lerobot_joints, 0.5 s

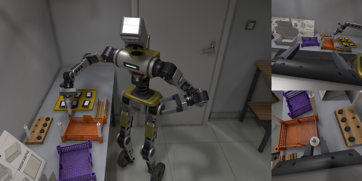R joints -32 60 24 122 -104 55 -22, 381 -342 144, 53 36 -76, 57 -82 0, 21. L joints -30 36 65 132 -55 83 -53, 275 310 345, 56 -79 -27, -83 -54 -14, 110. Torso joints 472. Base. Camera 1125 687 1070, -70 -45 -56, -54 84 -1
{"right_j1.pos": -32.4, "right_j2.pos": 59.9, "right_j3.pos": 23.8, "right_j4.pos": 122.0, "right_j5.pos": -103.8, "right_j6.pos": 55.2, "right_j7.pos": -21.9, "right_grip.pos": 19, "left_j1.pos": -30.4, "left_j2.pos": 35.9, "left_j3.pos": 64.5, "left_j4.pos": 132.0, "left_j5.pos": -55.4, "left_j6.pos": 82.9, "left_j7.pos": -53.4, "left_grip.pos": 100, "t1.pos": 472.0, "forward.pos": 0.0, "left.pos": 0.0, "turn_left.pos": 0.0}

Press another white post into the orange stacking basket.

{"right_j1.pos": -28.7, "right_j2.pos": 60.3, "right_j3.pos": 16.8, "right_j4.pos": 119.6, "right_j5.pos": -106.1, "right_j6.pos": 52.0, "right_j7.pos": -21.5, "right_grip.pos": 0, "left_j1.pos": -30.4, "left_j2.pos": 35.9, "left_j3.pos": 64.5, "left_j4.pos": 131.9, "left_j5.pos": -55.4, "left_j6.pos": 82.9, "left_j7.pos": -53.4, "left_grip.pos": 100, "t1.pos": 472.0, "forward.pos": 0.0, "left.pos": 0.0, "turn_left.pos": 0.0}
